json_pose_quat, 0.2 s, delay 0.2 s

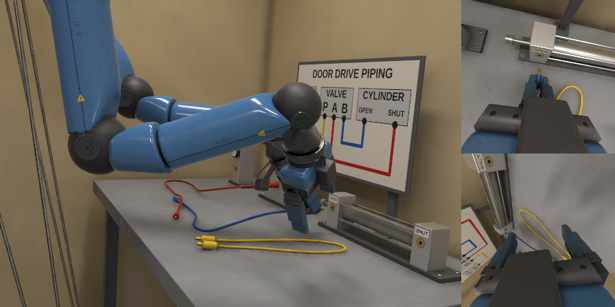R 492 -326 128, 48 37 -79, -73 -33 -60, 94. L 644 -108 72, 61 -1 -79, -2 -100 0, 13. Base. Camera -22 -1037 321, 43 89 -13, 90 -42 7
{"right": {"position": [0.492, -0.326, 0.128], "rotation": [0.301, -0.807, 0.495, -0.115], "gripper": 0.094}, "left": {"position": [0.644, -0.108, 0.072], "rotation": [0.001, 0.947, -0.008, 0.322], "gripper": 0.013}, "base": [0.000, 0.000, 0.000]}

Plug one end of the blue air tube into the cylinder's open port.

{"left": {"position": [0.666, -0.104, 0.073], "rotation": [0.004, 0.949, -0.007, 0.316], "gripper": 0.000}}
